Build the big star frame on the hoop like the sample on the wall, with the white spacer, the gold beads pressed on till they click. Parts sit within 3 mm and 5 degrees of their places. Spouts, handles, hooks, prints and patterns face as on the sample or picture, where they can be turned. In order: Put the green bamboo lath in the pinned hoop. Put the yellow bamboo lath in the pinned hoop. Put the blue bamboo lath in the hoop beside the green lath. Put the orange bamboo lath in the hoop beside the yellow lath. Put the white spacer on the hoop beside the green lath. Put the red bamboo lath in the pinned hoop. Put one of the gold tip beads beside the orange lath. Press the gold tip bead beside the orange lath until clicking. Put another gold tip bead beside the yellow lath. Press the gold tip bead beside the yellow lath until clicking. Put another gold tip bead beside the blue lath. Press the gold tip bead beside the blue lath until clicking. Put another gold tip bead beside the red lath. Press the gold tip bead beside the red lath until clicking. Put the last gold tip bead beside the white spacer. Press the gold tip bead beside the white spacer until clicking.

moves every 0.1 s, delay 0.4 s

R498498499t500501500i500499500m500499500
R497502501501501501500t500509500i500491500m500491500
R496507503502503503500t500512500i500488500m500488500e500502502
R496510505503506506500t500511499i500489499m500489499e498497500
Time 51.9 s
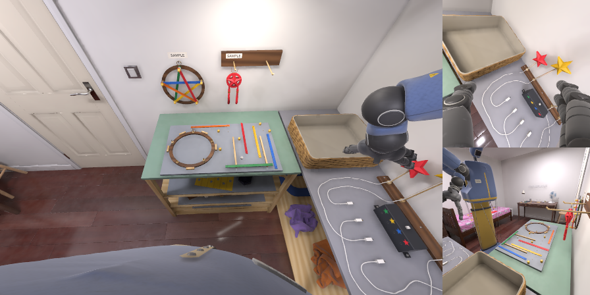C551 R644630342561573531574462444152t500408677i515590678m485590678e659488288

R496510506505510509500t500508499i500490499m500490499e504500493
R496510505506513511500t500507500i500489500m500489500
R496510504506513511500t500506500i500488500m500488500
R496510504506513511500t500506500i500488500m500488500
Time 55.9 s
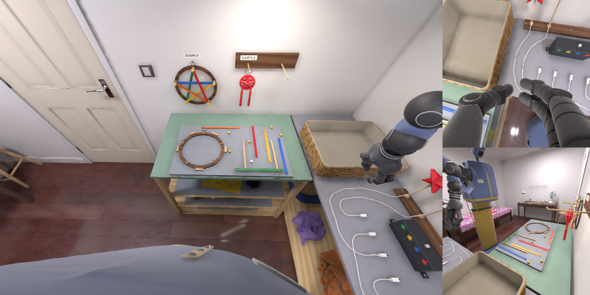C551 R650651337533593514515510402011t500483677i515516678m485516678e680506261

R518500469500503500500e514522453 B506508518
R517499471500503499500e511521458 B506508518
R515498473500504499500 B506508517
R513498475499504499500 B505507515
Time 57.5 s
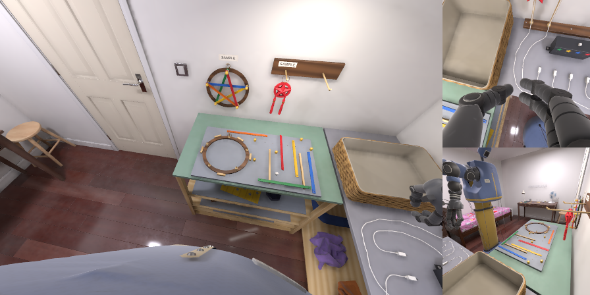C551 R673651301535593509499510400011t500483677i515516678m485516678e692532207

B503502505
B509508517
B516514529
B517514531
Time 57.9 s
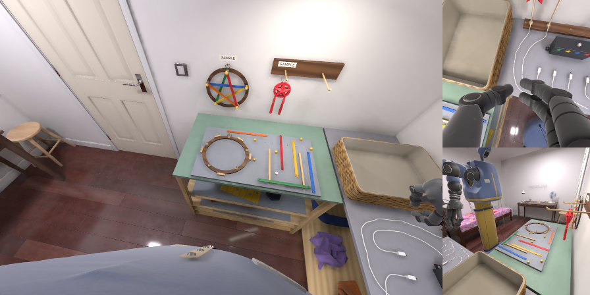C551 R673651301535593509499510400011t500483677i515516678m485516678e692531208

B511509519
hold
hold
hold
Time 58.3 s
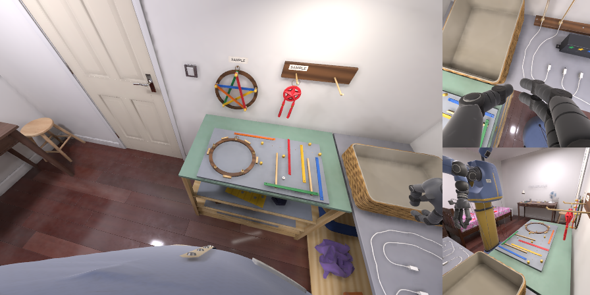C551 R672651303535593509499510401011t500483677i515516678m485516678e692530207

hold
hold
hold
hold
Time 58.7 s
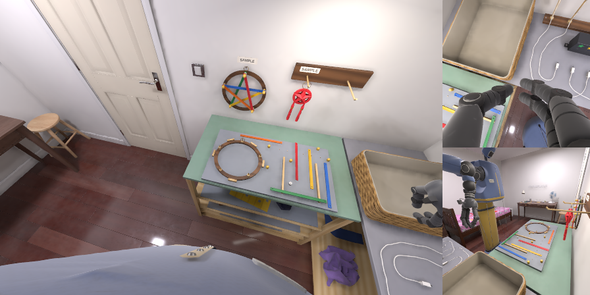C551 R674651300535593509499510400011t500483677i515516678m485516678e693533205

hold
hold
hold
hold
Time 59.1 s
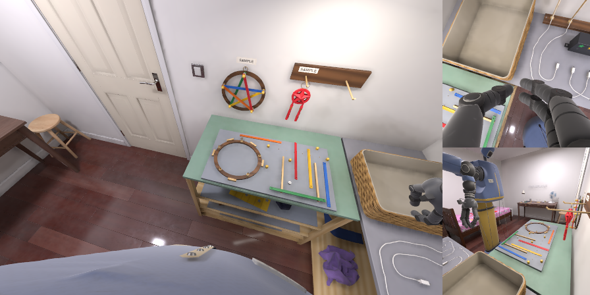C551 R673651302535593509499509400011t500483677i515516678m485516678e692530209

hold
R498499500
hold
R499499497500501500500
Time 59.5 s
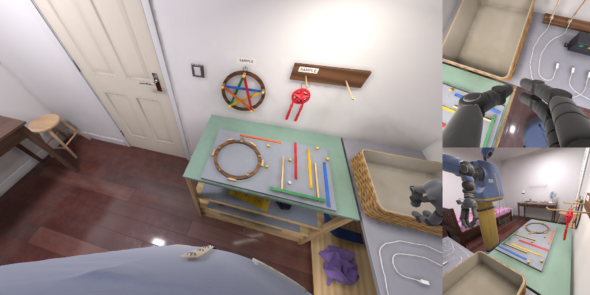C551 R673651301535593509499510400011t500483677i515516678m485516678e692532208

R500499496e500506494
R500500497501501500500e500506491
R499500497501502500500
R499500497
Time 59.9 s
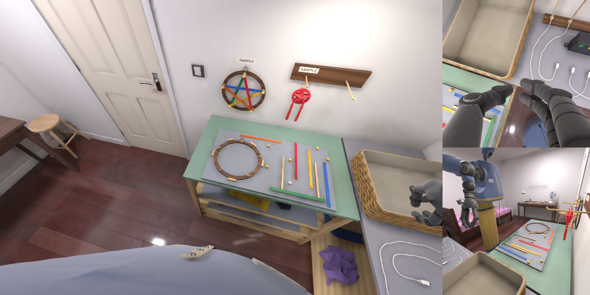C551 R673651301535593509499510400011t500483677i515516678m485516678e692531207

R499501497500501500500e501510490
R500501496501502501500e500511488
R500501495e499510490
R499501495501502500500e500510490
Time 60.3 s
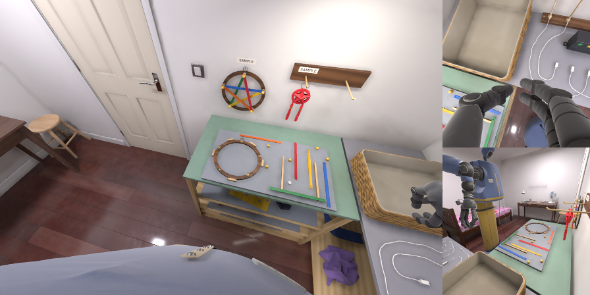C551 R674652300535593509497510401011t500483677i515516678m485516678e692531207

R499502495501502500500e500512490
R499503495501502501500e499511491
R499503495500503501500e501512488
R498503495501503501500e500514489
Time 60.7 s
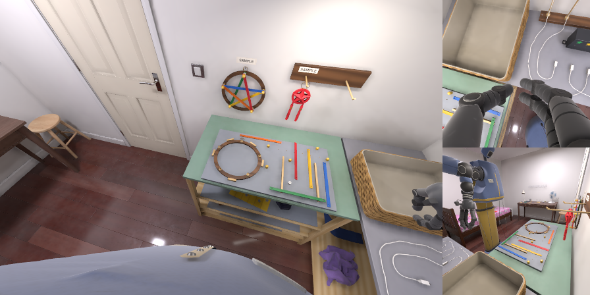C551 R674653298534593509495511401011t500483677i515516678m485516678e692532204

R498503495501503501500e500513488
R497505495501502501500e500516488
R497504496501502501500e500514488
R497505496501503501500
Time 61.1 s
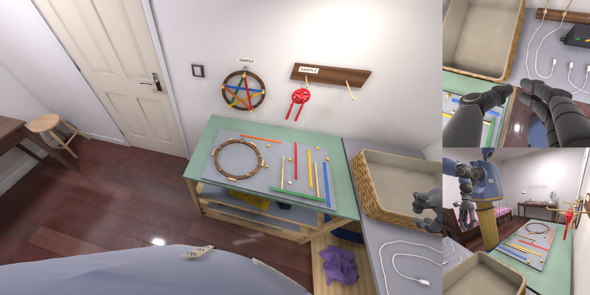C551 R674655296533594508490512401011t500483677i515516678m485516678e692535201

R496505496501503501500
R496506496501503501500e499513491
R495507497501503501500e500512494
R494506498501503501500e500513494
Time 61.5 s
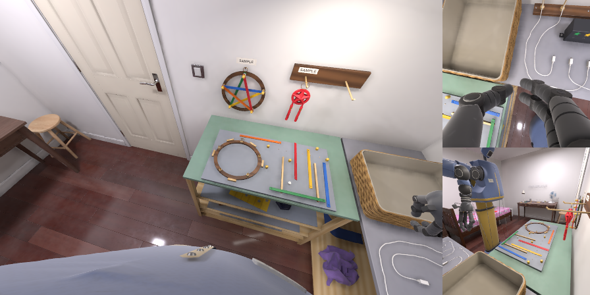C551 R674658294532594509487513402011t500483677i515516678m485516678e692538198

R493506498501503501500e500512494
R492509498501503502500e499513494
R493507499501502502500e499509494
R491508500502502502500e500510495
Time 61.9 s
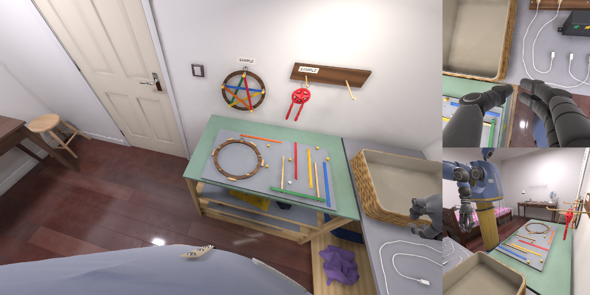C551 R673661293531595509482515403011t500483677i515516678m485516678e692543195

R491506500502503502500
R489509500501503502500
R489510501501502502500
R489509502501502502500
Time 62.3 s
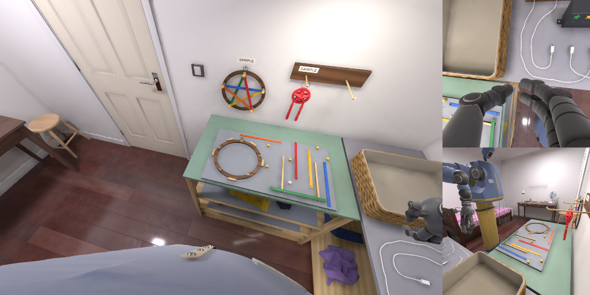C551 R671664292528596509478516404011t500483677i515516678m485516678e692549193

R489508502501502502500
R487509503502502502500
R487509503502502502500e500501502
R486509504501502502500e502501505
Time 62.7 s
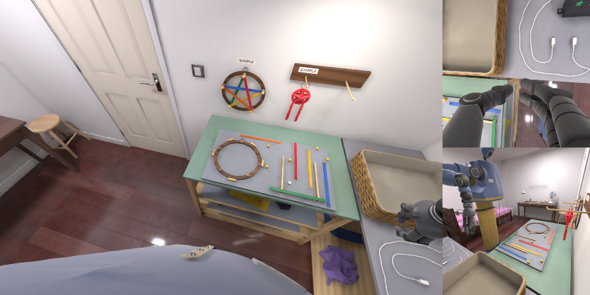C551 R667669292526596510474517405011t500483677i515516678m485516678e692555192

R485508506501501503500e501504504
R481511507502501503500e500507506
R482510507502501503500e500508505
R484507507501501503500e501506504
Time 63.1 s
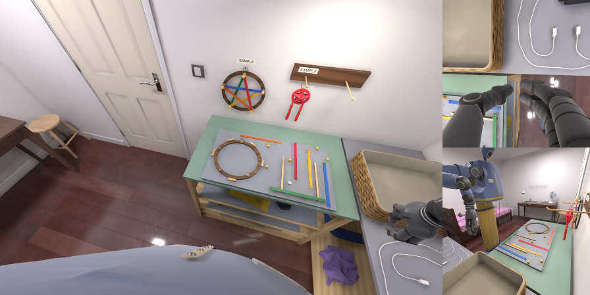C551 R663673293523597512471518406011t500483677i515516678m485516678e691561192

R484508506501501503500e499508506
R485506507e501506506
R484507508501501502500e501507507
R484505509502500502500e500505506
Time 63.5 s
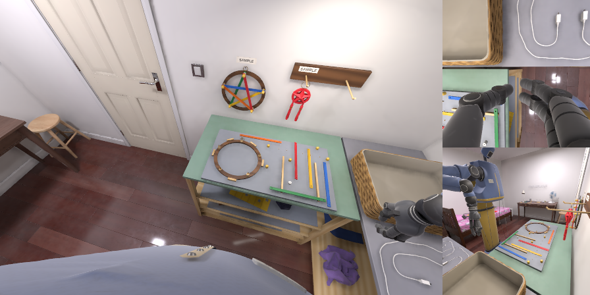C551 R657676296519597513469519407011t500483677i515516678m485516678e692565194

R484506508e501505507
R484505508501500502500e500505509
R484504509501500502500e501504508
R484504509e502504509
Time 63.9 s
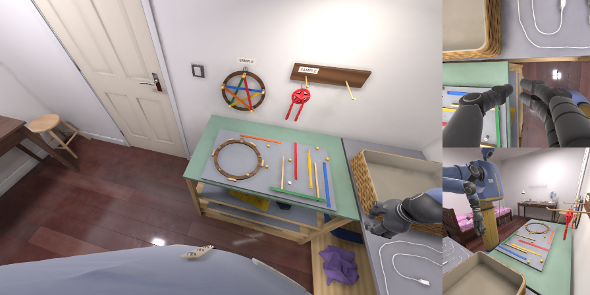C551 R651681299516598514467519408011t500483677i515516678m485516678e692571199

R484503510501499501500e501504510
R485502510501499501500e501503510
R485502509501500501500e501503510
R485502509501500501500e501502510
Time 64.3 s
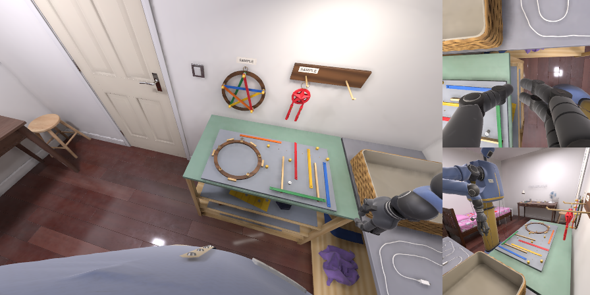C551 R644683303514598516467520408011t500483677i515516678m485516678e692574203

R486502509501499501500e501500510
R487501508e501500510
R487500508501499500500e501500510
R487500508501499500500e501499510
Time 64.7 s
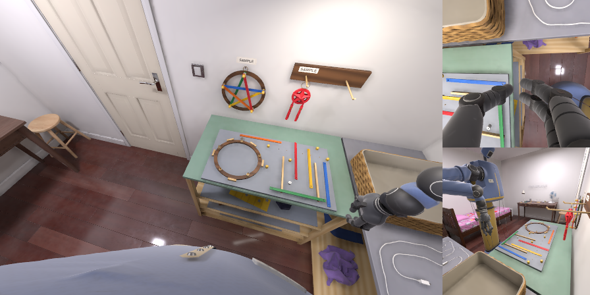C551 R638685308512598518467521408011t500483677i515516678m485516678e692577209

R488500508501499500500e501498510
R489499508e501498510
R490499508500498500500e501498510
R490499507500498500500e501497510
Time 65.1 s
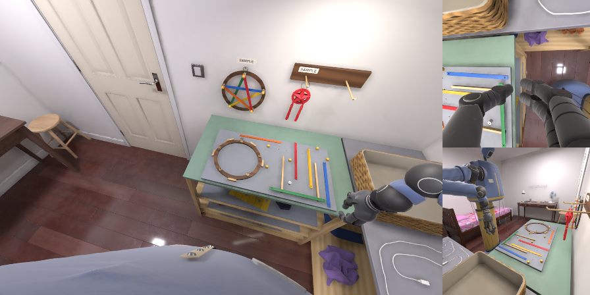C551 R633686311511597519468522408011t500483677i515516678m485516678e692579216

R491498507e501497509
R491498507501499499500e501497509
R492498506e501495509
R493498506e500496509
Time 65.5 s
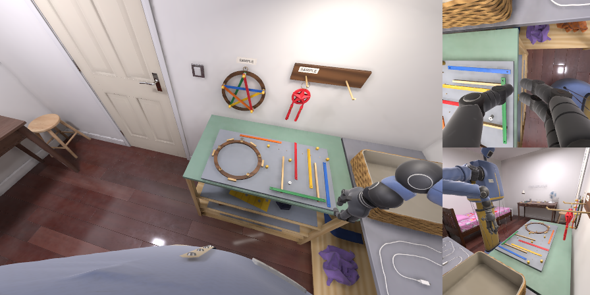C551 R629687315511597520470522407011t500483677i515516678m485516678e692579222

R493497506500499500500e500495508
R493498505500498499500e501495508
R494498505e501496507
R495497504501499499500e500495505
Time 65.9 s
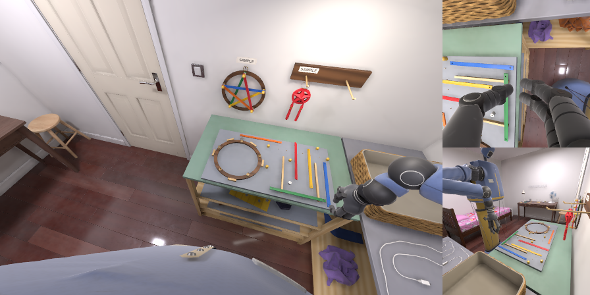C551 R626686318511597521471524407011t500483677i515516678m485516678e692578228

R496497504e500494504
R496497503500499499500e500494506
R496497503e500496505
R497497503500499499500e500497503
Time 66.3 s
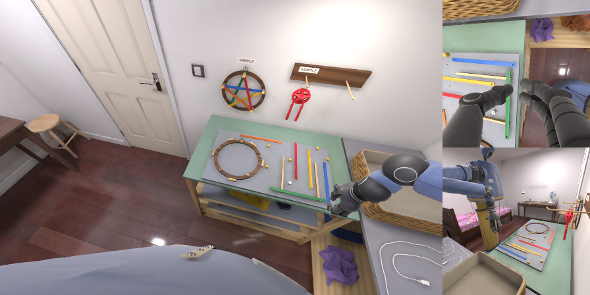C551 R624686320512597521473524407011t500483677i515516678m485516678e692576233

R497497503e500495504
R497497503501500499500e500493504
R498498502501500499500e499496502
R498498502e500497500
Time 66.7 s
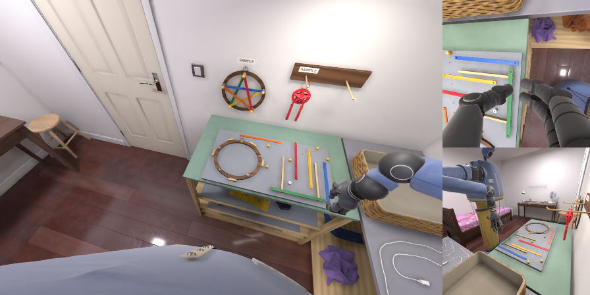C551 R623686322513597522475525406011t500483677i515516678m485516678e692574237

R498497502500499499500e500498501
Re500496501
R498498501
hold
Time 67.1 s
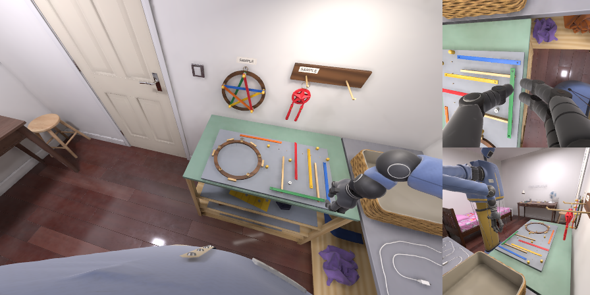C551 R623685323514596523475526406011t500483677i515516678m485516678e692572240

R498498500500500499500
R498498500
R498498500
hold
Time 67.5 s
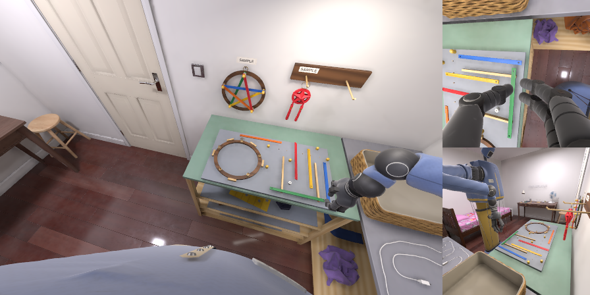C551 R623685324514596523476526406011t500483677i515516678m485516678e692571242

hold
R496501504e500497504
R492504509498500502500e497500512
R487509517493500505500
R483513523488500507500
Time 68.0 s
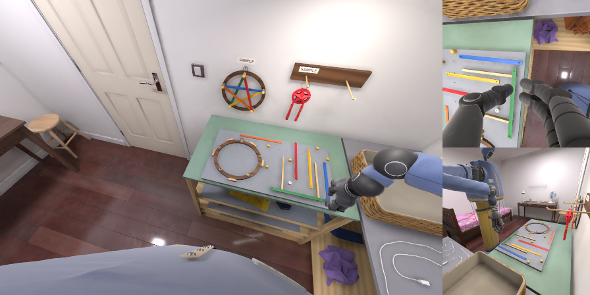C551 R622685325515596523477526406011t500483677i515516678m485516678e692571243

R483516525486500508500
R484517522488500508500
R489516513492500506500
R494512505496500503500
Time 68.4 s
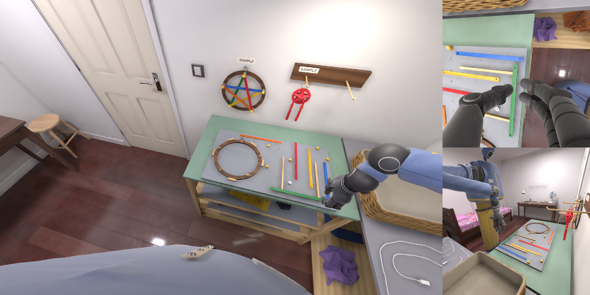C551 R620687329511598519476521405011t500483677i515516678m485516678e690572250

R498506500
hold
hold
hold
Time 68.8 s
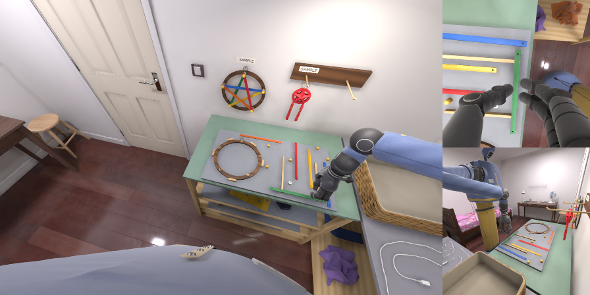C552 R613695337501600501475501403011t500483677i515516678m485516678e685576264

hold
hold
R498498500
hold
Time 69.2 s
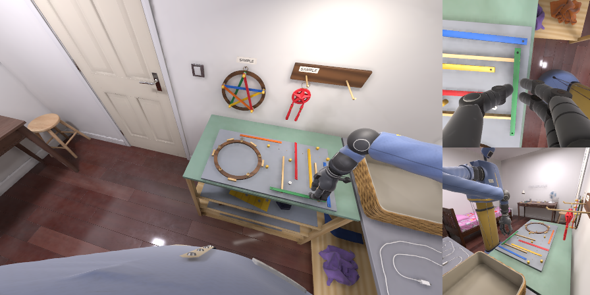C551 R613697337500600500475500403011t500483677i515516678m485516678e685577266

hold
R499499500
hold
R499500499
R498506499
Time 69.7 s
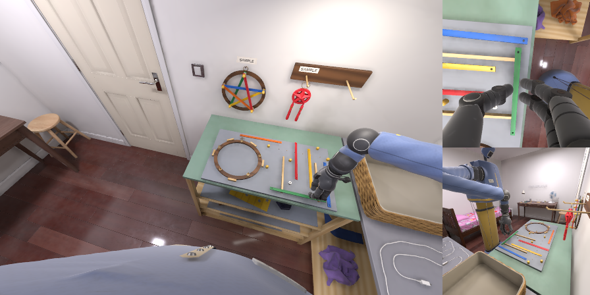C551 R613697338500600500475500403011t500483677i515516678m485516678e685577266

R497514499
R496521500
R496525500e495511505
R497522499
R498516499
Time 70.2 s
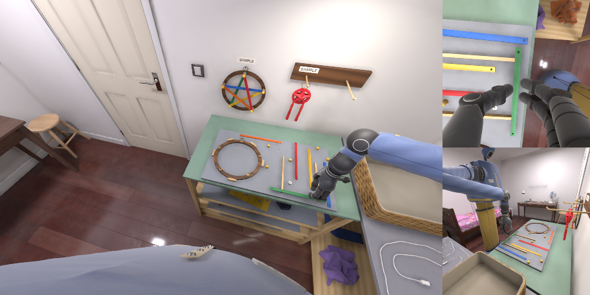C551 R613698338500600500475500403011t500483677i515516678m485516678e685578266

R498507499
R499501499
hold
hold
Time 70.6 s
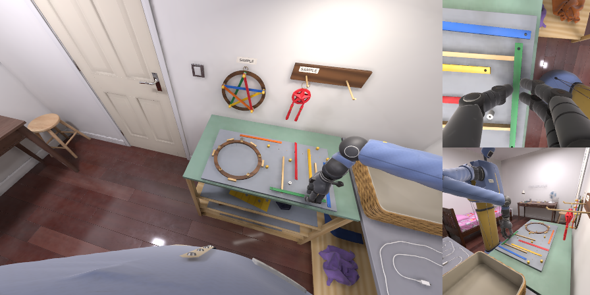C551 R612709338500600500475500403011t500483677i515516678m485516678e683583268

Rt500504500i500496500m500496500
Rt500505500
Rt500505500i500496500m500496500
Rt500501500i500499500m500499500
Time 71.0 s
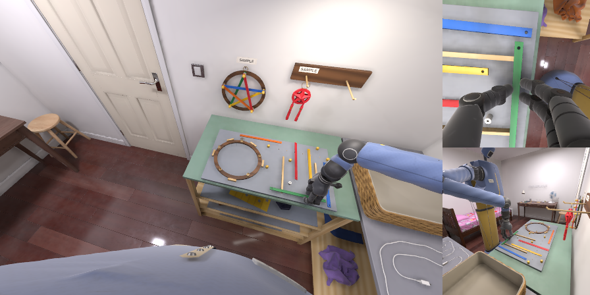C551 R612711338500600500475500403011t500483677i515516678m485516678e683584268

Rt500504498i500497499m500497499
Rt500506497i500495498m500495498
hold
hold
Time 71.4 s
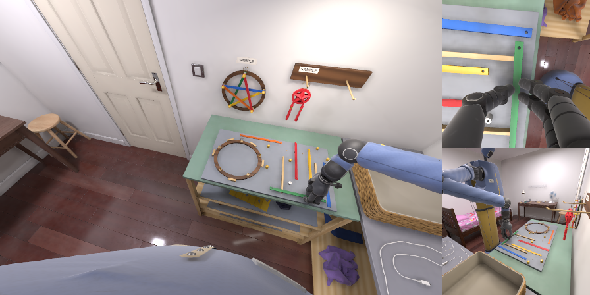C551 R612711338500600500475500403005t500486677i515514678m485514678e683584268

hold
Rt500502500i500498500m500498500
Rt500503499
Ri500497499m500497499
R498499499t500504499
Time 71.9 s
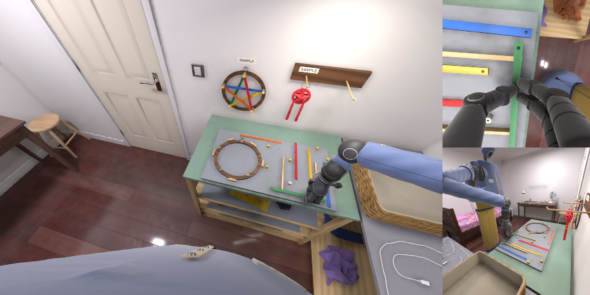C551 R612711338500600500475500403000t500491674i515510677m485510677e683584268

R498493499t500505498i500496498m500496498
R497485501
R491477507503498499500t500506497i500495498m500495498
R482473513506497498500t500507497
R474476520510495498500t500508496i500494498m500494498
R469483524513492497500i500493497m500493497
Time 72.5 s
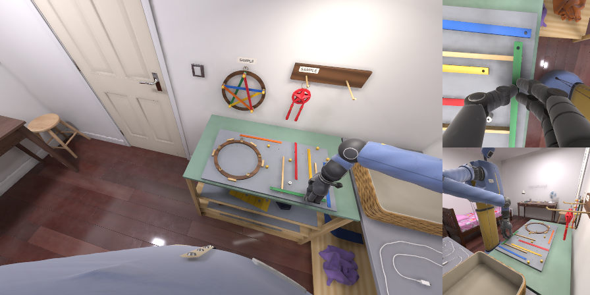C551 R612709338500600500475500403000t500492675i515509677m485509677e683583268

R468487525513489498500t500509495e495502511
R468488525512487499500t500510495i500492497m500492497e495502510
R467491527508485499500t500511494i500492496m500492496e492504516
R464494530504483500500i500491496m500491496e487504525
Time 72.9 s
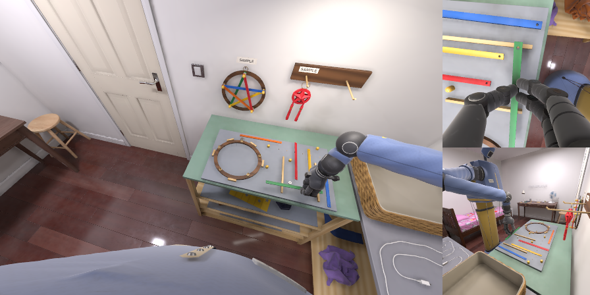C551 R604699345502599511481511403000t500492675i515509677m485509677e682581271

R461496533502482501500t500512494
R461497534500482500500
R461497534500482500500t500514493i500489495m500489495
R461498533500482500500
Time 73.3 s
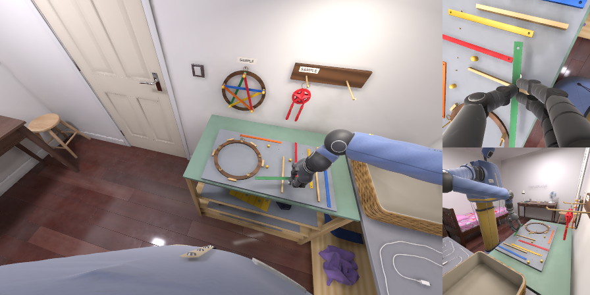C551 R590696357500597525501525403000t500492675i515509677m485509677e679582279

R462499532500482500500t500515492i500488495m500488495
R461499532500483500500e474501534
R461498533500483500500t500516491i500487494m500487494e472500534
R461498534500482500500e470499534
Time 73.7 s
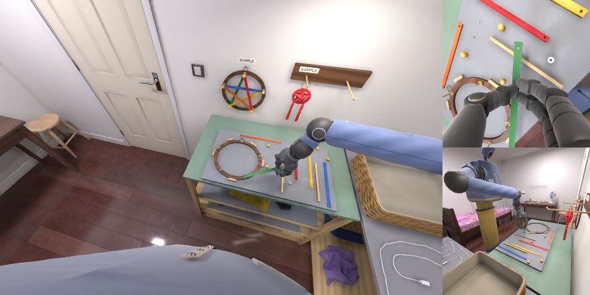C552 R574695372493597525527525407000t500492675i515509677m485509677e670584294

R461498534499482500500t500518490i500486493m500486493
R462498533499482499500
R462498532498483498500
R464498531496484496500t500520489i500484492m500484492
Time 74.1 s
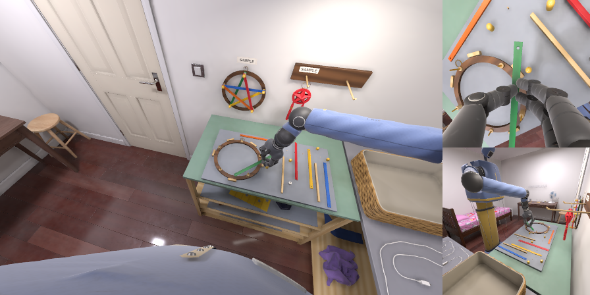C552 R557695386487597521551525418000t500492675i515509677m485509677e657585310

R465497530495487493500e444497541
R466498528494489491500t500521488i500483492m500483492e437495541
R466500528494492490500e430494540
R466501528494494491500t500522487i500482491m500482491
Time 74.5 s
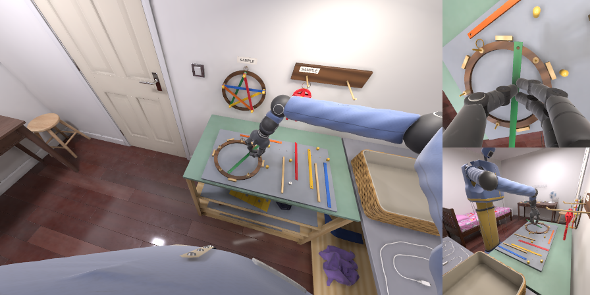C552 R541695400484598514571521433000t500492675i515509677m485509677e641583326

R473505520496496493500e441493526
R486509510t500524486i500481490m500481490e466489515
R496507503e484492508
Rt500525485i500480490m500480490e494499503
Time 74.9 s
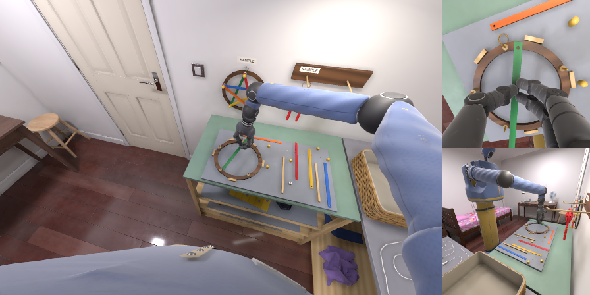C552 R527695413495600503583506444000t500492675i515509677m485509677e615580343

R500499499
Rt500526484i500479489m500479489
hold
Rt500527483i500478488m500478488
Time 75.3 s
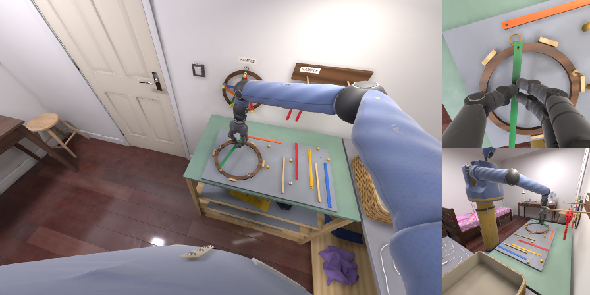C552 R522699417500600500584500446000t500492675i515509677m485509677e599576350

hold
R499499498t500529482i500477488m500477488
hold
hold
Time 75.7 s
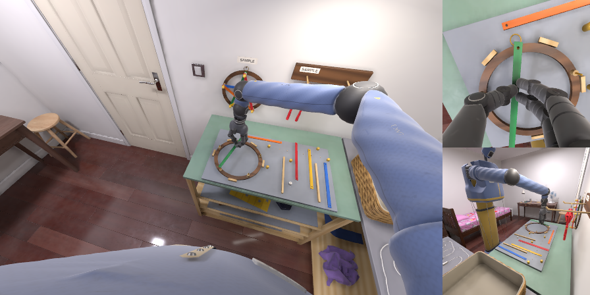C552 R522699417500600500584501446000t500492675i515509677m485509677e599576350

hold
R499501501
R500502502499501500500
R500504501
